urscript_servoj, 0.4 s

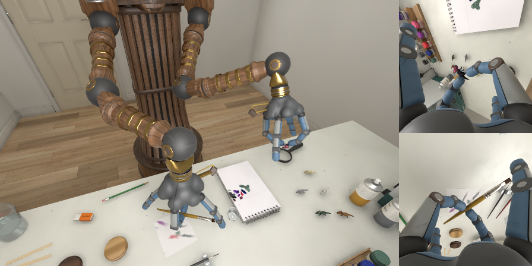R joints 10 69 -60 49 48 -92 64, 917 -118 61, 12 -6 -99, 82 -56 14, 6, tips 0 -12 163, 127 0 172, 0 13 163, -128 0 171. L joints -35 59 61 98 -38 -94 -5, 854 298 180, 51 4 -86, -69 -57 -44, 12, tips 0 15 163, 132 0 168, 0 -17 163, -132 0 168. Torso joints 225. Camera 1200 -172 650, -71 27 -65, 35 94 1
servoj([0.1826, 1.2037, -1.0483, 0.8575, 0.8333, -1.6072, 1.1250]) # right
rq_move(248) # right
set_thumb([0.000, -0.012, 0.163]) # right
set_index([0.127, 0.000, 0.172]) # right
set_middle([0.000, 0.013, 0.163]) # right
set_ring([-0.128, 0.000, 0.171]) # right
servoj([-0.6187, 1.0240, 1.0696, 1.7146, -0.6679, -1.6465, -0.0823]) # left
rq_move(239) # left
set_thumb([0.000, 0.015, 0.163]) # left
set_index([0.132, 0.000, 0.168]) # left
set_middle([0.000, -0.017, 0.163]) # left
set_ring([-0.132, 0.000, 0.168]) # left
set_torso([0.225])

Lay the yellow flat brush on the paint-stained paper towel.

servoj([0.1830, 1.1886, -1.0304, 0.7433, 0.8244, -1.5653, 1.0788]) # right
rq_move(255) # right
set_thumb([0.000, -0.010, 0.161]) # right
set_middle([0.000, 0.009, 0.160]) # right
set_ring([-0.127, 0.000, 0.172]) # right
rq_move(255) # left
set_thumb([0.000, 0.013, 0.161]) # left
set_middle([0.000, -0.013, 0.161]) # left
